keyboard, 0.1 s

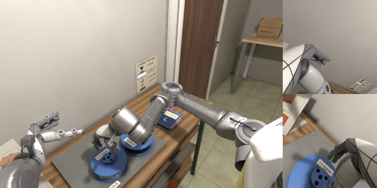R -173 601 504, 0 100 0, -86 0 52, 72, tips 11 7 134, 26 95 136, 7 95 135, -11 44 71. L -248 365 416, 52 26 81, 84 0 -54, 104, tips 9 10 133, 25 -112 135, 7 -113 135, -11 -113 131. Base. Camera 1599, -2 54 84, 100 4 0

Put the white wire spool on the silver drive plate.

R> f4
